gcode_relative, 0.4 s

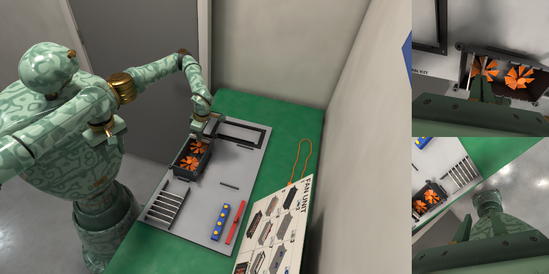R 312 30 293, 0 1 -100, -4 -100 -1, 40. L 333 399 98, -8 -3 -100, 32 -95 0, 2. Camera 887 -198 918, -46 53 -71, 76 65 -1

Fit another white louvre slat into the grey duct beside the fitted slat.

T2 G91 G1 X0.5 Y-0.1 Z-11.2 A1.0 B-3.2 C0.0 S0.4
